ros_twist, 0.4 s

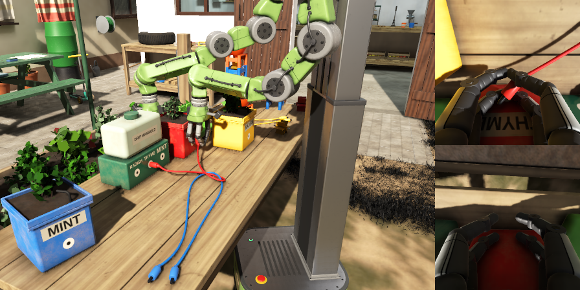R 552 -111 41, -9 5 -99, -43 -90 -1, 26, tips 18 -21 147, 18 21 146, -18 21 147, -18 -22 147. L 382 -20 52, 3 -2 -100, 52 85 0, 0, tips 19 5 144, 18 -6 145, -18 -6 143, -18 5 142. Base. Camera 398 1189 542, -7 -92 -38, -100 7 -1

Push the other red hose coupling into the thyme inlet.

right_twist: {linear: {x: 0.017, y: -0.007, z: 0.000}, angular: {x: 0.00, y: 0.00, z: 0.00}}
right_gripper: {position: 0.026}
right_thumb: {thumb_x: 0.000, thumb_y: 0.000, thumb_z: 0.000}
right_index: {index_x: 0.000, index_y: 0.000, index_z: 0.000}
right_middle: {middle_x: 0.000, middle_y: 0.003, middle_z: 0.000}
right_ring: {ring_x: 0.000, ring_y: 0.005, ring_z: -0.001}
left_twist: {linear: {x: -0.004, y: 0.002, z: -0.001}, angular: {x: 0.00, y: 0.00, z: 0.00}}
left_gripper: {position: 0.029}
left_thumb: {thumb_x: 0.000, thumb_y: 0.038, thumb_z: 0.010}
left_index: {index_x: 0.000, index_y: -0.044, index_z: 0.016}
left_middle: {middle_x: 0.000, middle_y: -0.037, middle_z: 0.013}
left_ring: {ring_x: 0.000, ring_y: 0.056, ring_z: 0.016}
cmd_vel: {linear: {x: 0.000, y: 0.000}, angular: {z: 0.000}}
